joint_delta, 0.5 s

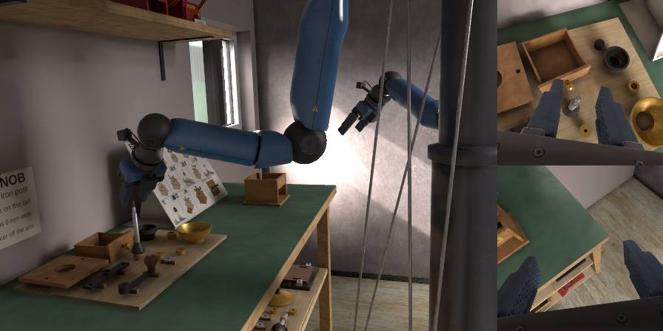R joints 0 10 106 18 -74 156, 623 -149 1040, 64 30 -71, 42 -91 0, 94. L joints 81 3 102 35 -82 124, 277 636 967, 62 25 -75, 38 -92 0, 39. Torso joints 785. Base. Camera -799 655 1219, 94 -27 -18, -29 -96 -6

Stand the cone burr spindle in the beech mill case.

L498496423509568454500 B500500500
